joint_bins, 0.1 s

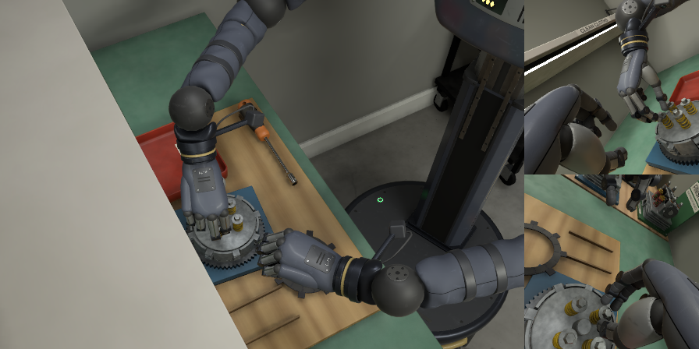R joints 34 36 -31 82 64 -67 -32, 589 -230 115, -1 -1 -100, 65 76 -1, 17, tips 15 31 124, 24 62 125, 6 63 126, -10 40 66, -22 39 59. L joints 50 14 -58 62 117 -39 -75, 612 -91 181, 15 -60 -79, -19 76 -62, 13, tips 15 -27 124, 15 -66 125, 7 -43 74, -10 -40 66, -21 -39 60. Torso joints 857. Base. Camera 999 203 1117, -44 -36 -82, -63 78 0

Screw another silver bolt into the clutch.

143 121 122 103 145 107 79 44 128 128 128 128 128 128 128 128 128 128 128 128 128 128 128 128 128 128 128 128 128 128 34 128 128 128 128 128 128 128 128 128 128 128 128 128 128 128 128 128 128 128
